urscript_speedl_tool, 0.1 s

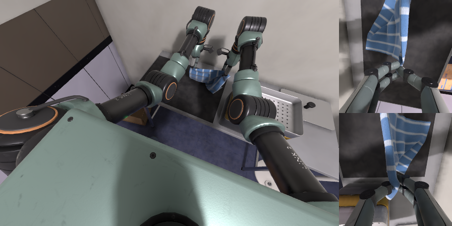R 305 465 482, 3 100 7, 37 -8 93, 0, tips 0 -5 145, 12 3 146, -12 4 147. L 139 463 549, 3 100 9, -37 9 -93, 0, tips 0 12 143, 12 1 145, -12 4 144. Base. Camera 1426, 0 89 45, 100 0 0

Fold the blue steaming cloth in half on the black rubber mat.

speedl(in_tool([0.000, -0.088, 0.111, 0.41, 0.00, 0.00]), a=5) # right
rq_move(255) # right
set_thumb([0.000, 0.000, 0.000]) # right
set_index([0.000, 0.000, 0.000]) # right
set_middle([0.000, 0.000, 0.000]) # right
speedl(in_tool([0.002, 0.087, 0.107, -0.31, 0.00, 0.00]), a=5) # left
rq_move(255) # left
set_thumb([0.000, 0.000, 0.000]) # left
set_index([0.000, 0.000, 0.000]) # left
set_middle([0.000, 0.000, 0.000]) # left
set_base([0.000, 0.000, 0.00])
